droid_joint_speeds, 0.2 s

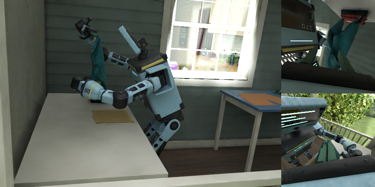R joints 129 12 -37 51 139 -107 -60, 457 -58 1404, -53 78 -32, 72 62 30, 2. L joints 95 32 -59 75 151 -96 -77, 472 93 1088, -63 -76 -14, 77 -64 0, 61. Torso joints 413. Base. Camera 639 1944 1514, -26 -93 -26, -97 25 8

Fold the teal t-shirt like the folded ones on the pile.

[0.00, 0.00, 0.00, 0.00, 0.00, 0.00, 0.00, 1.00, -0.19, 0.10, 0.01, 0.40, -0.04, 0.26, 0.07, 0.57, 0.000, 0.000, 0.000, 0.00]
